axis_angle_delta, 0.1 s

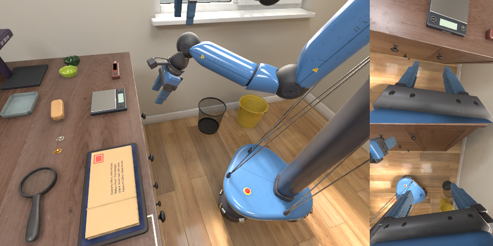R 635 54 1140, 4 5 -100, 83 -56 0, 94. L 597 311 939, 43 24 -87, 69 -71 14, 62. Camera 253 755 1374, 30 -61 -73, -87 -48 4

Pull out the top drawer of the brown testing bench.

right position: 0.0 0.0 0.0
left position: -2.4 2.9 -4.3; rotation: 0.77 -0.62 0.18 5.5
